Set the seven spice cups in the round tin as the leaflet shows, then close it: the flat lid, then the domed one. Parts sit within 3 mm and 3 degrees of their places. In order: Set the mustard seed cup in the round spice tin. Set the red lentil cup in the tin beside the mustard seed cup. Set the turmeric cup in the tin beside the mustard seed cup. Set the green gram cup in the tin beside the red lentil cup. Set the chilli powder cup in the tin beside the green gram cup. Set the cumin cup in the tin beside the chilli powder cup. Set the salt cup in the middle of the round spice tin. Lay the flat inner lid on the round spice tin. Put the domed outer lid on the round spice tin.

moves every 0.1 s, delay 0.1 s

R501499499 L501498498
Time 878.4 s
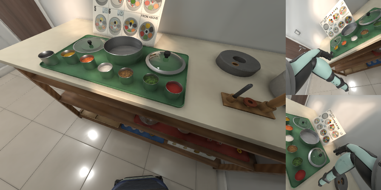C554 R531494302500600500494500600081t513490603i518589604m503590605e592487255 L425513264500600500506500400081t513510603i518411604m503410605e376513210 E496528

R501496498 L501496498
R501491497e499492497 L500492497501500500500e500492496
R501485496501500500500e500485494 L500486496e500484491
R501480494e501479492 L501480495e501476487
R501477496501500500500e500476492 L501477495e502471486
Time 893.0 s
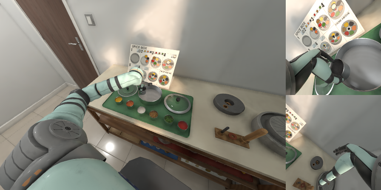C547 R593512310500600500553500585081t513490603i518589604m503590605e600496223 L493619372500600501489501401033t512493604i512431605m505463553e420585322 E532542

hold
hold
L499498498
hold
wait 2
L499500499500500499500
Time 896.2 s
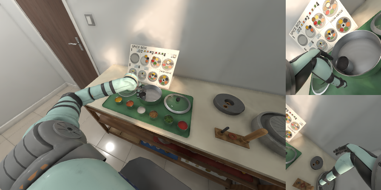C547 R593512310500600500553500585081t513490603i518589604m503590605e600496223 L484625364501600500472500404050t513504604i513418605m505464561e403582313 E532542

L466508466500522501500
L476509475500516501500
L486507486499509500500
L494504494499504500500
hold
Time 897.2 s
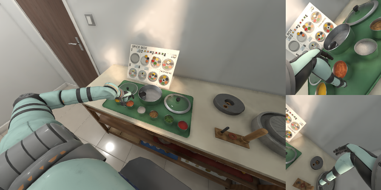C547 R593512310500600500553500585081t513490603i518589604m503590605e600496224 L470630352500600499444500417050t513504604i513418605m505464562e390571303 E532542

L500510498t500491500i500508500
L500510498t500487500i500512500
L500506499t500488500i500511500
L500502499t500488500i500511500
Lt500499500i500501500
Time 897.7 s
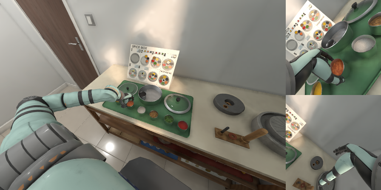C547 R593512310500600500553500585081t513490603i518589604m503590605e600496224 L470634351500600499444500417034t513492604i513429605m505464562e391575302 E532542

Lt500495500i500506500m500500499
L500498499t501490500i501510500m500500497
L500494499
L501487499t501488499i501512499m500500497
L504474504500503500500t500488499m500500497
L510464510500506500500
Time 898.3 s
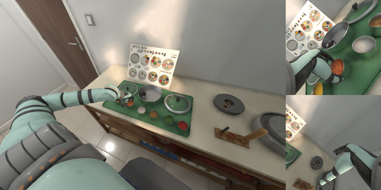C547 R593512310500600500553500585081t513490603i518589604m503590605e600496224 L471631352500600499444499417032t513491605i513430606m505464559e391570304 E532542

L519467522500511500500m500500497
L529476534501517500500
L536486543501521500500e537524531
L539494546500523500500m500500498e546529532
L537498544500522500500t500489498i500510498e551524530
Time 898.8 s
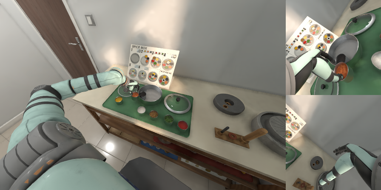C547 R593512310500600500553500585081t513490603i518589604m503590605e600496224 L485618369499600499422499437018t513482604i514439605m505464555e407575319 E532542

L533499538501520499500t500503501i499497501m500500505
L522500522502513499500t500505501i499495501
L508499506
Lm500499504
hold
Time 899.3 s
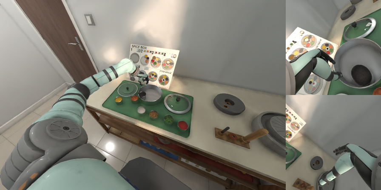C547 R592512310500600500553500585081t513490603i518589604m503590605e599496223 L496619383500600500409500458020t513484605i513437605m505464560e420579325 E532542

hold
Lm500500501
R501499499 L500498499t500503500i500497500
L499498497500498500500t500509500i500492500
L495498493500493500500t500514500i500486500
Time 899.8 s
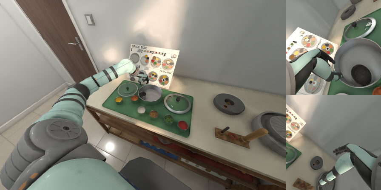C547 R593512310500600500553500585081t513490603i518589604m503590605e600496223 L496619383500600500410500457023t513485605i513436605m505463562e420579325 E532542

L488498487500485500500t500517500i500484500
L483498481500477500500i500488500
L479498477500471500500
L477499475500468500500
L477502475499467500500
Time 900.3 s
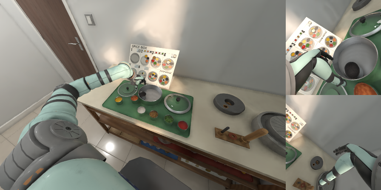C547 R593511310500600500553500585081t513490603i518589604m503590605e600496223 L488619374500600501433500425050t513503605i513418605m505463562e407574319 E532542

L479507476499469500500
L482516480499475500500
L487522486500481500500
L493520492500489501500
L497513496499496501500
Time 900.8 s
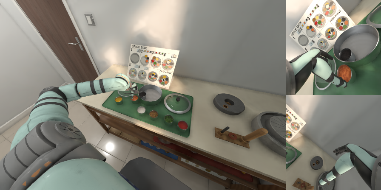C547 R593511310500600500553500585081t513490603i518589604m503590605e600496224 L478627364500600501475501403051t513504605i513418605m505463562e402576314 E532542

L499506498
L500501498500500500500
hold
hold
hold
